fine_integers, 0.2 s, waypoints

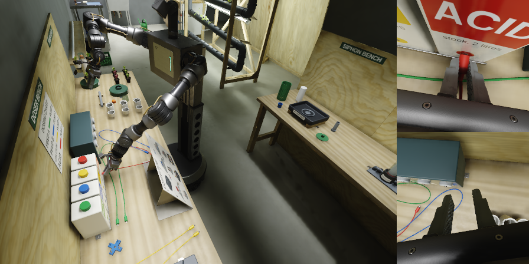R 541 -260 359, 49 0 -87, 0 -100 0, 29. L 713 210 59, 55 -18 -82, -31 -95 0, 13. Base. Camera 863 1098 1071, -53 -53 -66, -74 67 6
54095,-25967,35935,-30374,-58,-7891,2864,71284,21011,5856,28698,-4579,9098,1341,0,0,0

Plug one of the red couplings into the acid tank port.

54472,-26050,35643,-30338,-219,-7915,2864,72872,20380,6256,28531,-4449,9597,0,0,0,0
